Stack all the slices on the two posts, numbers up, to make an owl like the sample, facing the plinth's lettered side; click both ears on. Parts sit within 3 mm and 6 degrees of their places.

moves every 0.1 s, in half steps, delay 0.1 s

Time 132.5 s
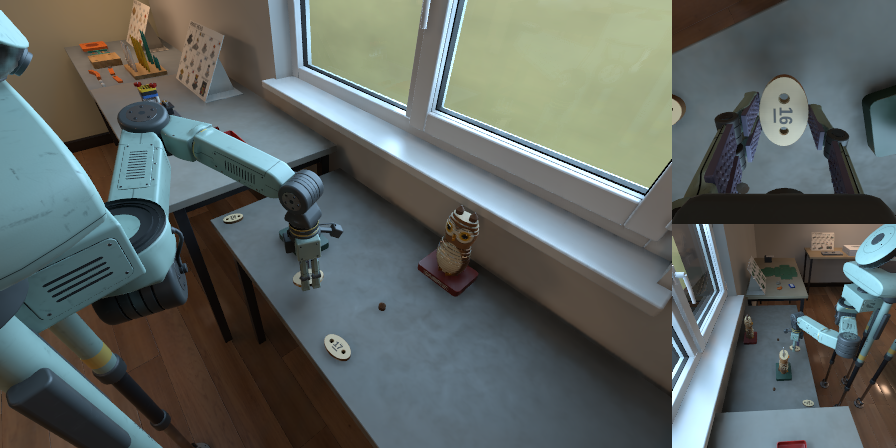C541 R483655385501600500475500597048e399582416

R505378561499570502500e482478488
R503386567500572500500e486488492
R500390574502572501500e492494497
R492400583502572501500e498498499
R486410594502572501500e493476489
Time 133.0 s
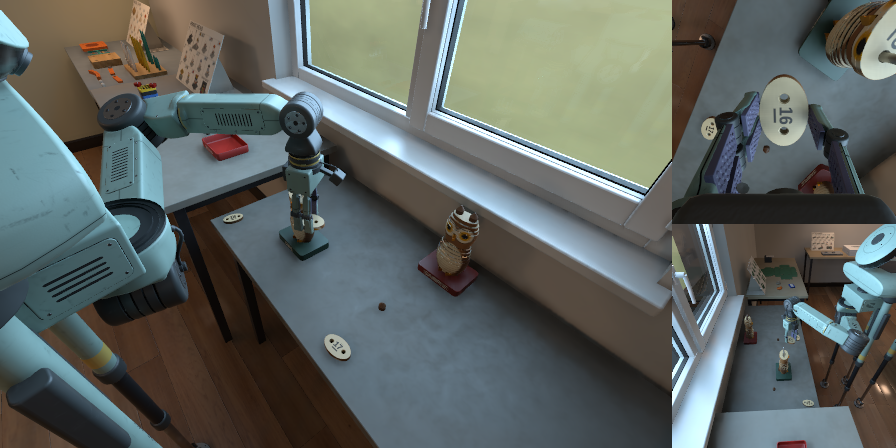C541 R483624403501600500539500592048e394577413

R476440607502566501500e486482489
R468470610502558501500e478482485
R469498590500538500500e479490488
R473512563503518500500
R484514533
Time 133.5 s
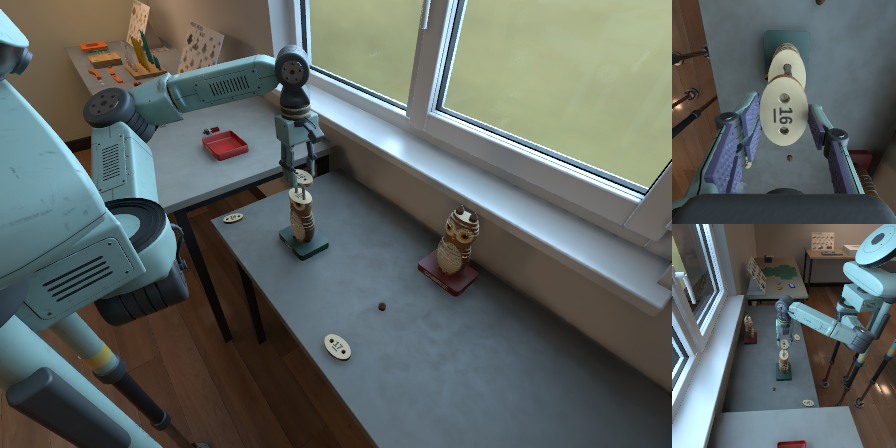C541 R476614428500600499578500563048e390573411

hold
hold
hold
R501508498
R502518497
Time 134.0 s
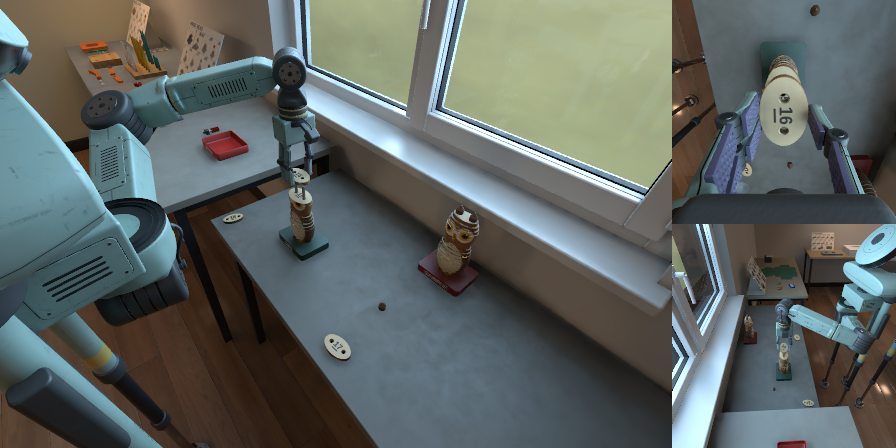C541 R475615431500600500578500562048e389574410

R502520497
R501520498
R500526500
R499534502
R500540500
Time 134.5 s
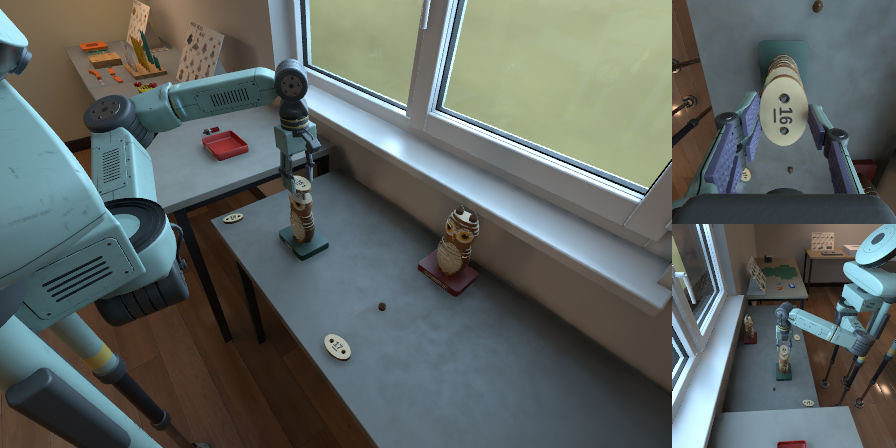C541 R475621430500600500578500562048e388577411

R500538500500500500510
R500522500
hold
R500500500
hold
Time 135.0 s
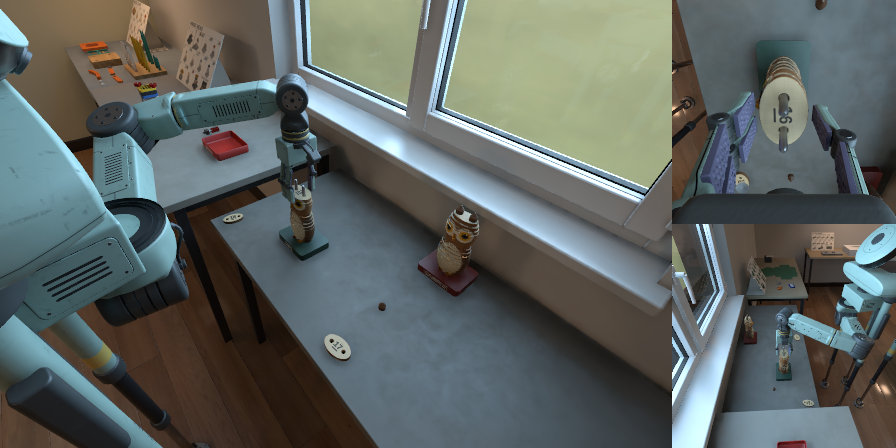C541 R475628430500600500578500562058e388580412

hold
R500466500499500502504
R500428500
R509396492
R522392479500500500496
R550430450500498500500
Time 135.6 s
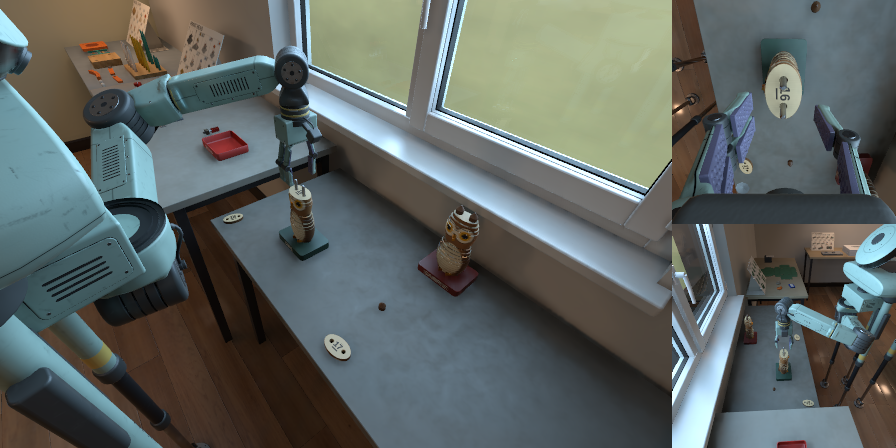C541 R476611429500600500578500562062e390574411

R576482420
R582528404500496500500
R573550399500496500500
R562562396498496499500
R553568392498494499500e559516519
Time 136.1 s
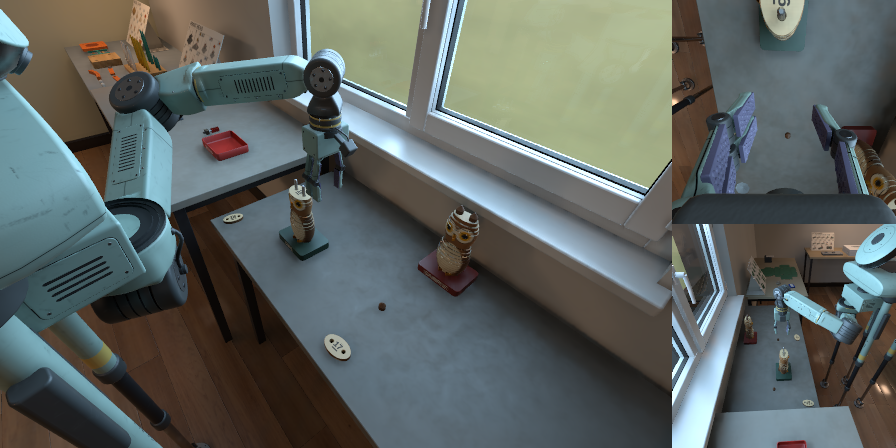C541 R495612407500600500576500564058e405566413

R543570391498494499500e562530521
R534570389498496499500e566526517
R526572388498496499500
R514572386498496499500
R504574386498496499500
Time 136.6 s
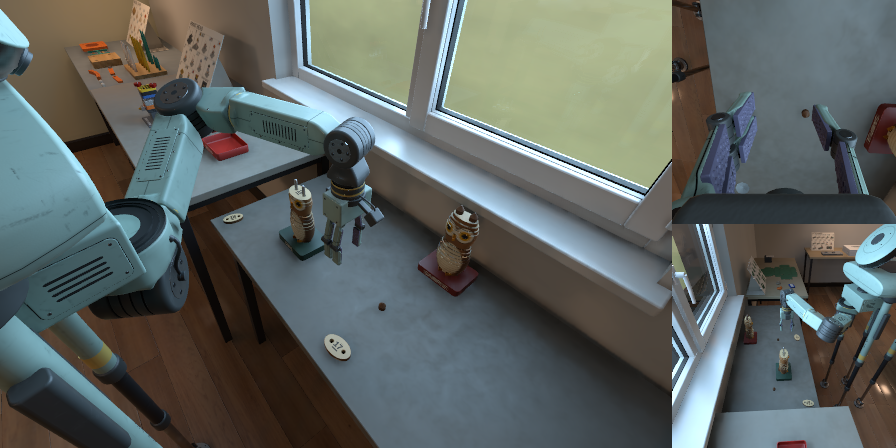C541 R505631377500600500573500568058e422570417

R496576389498494499500
R490582394
R484582405498498499500
R482574429498498499500
R485558458
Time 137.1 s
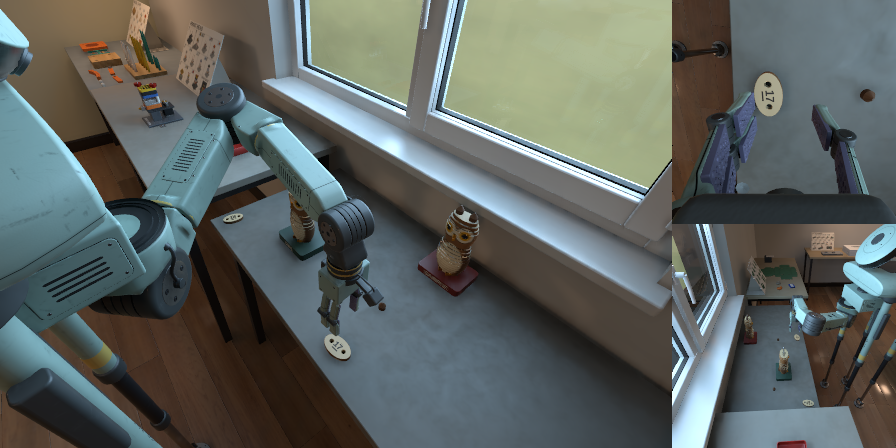C541 R503652349500600500571500571058e443572416

R492534481
hold
hold
hold
R498530499
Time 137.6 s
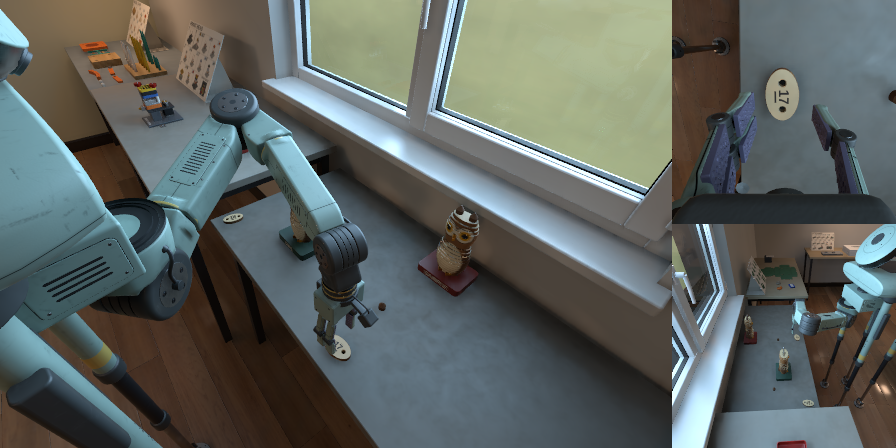C541 R502658346500600500570500571058e448574415

R497556498
R497558498
R500546500500500500479
R500524500
hold
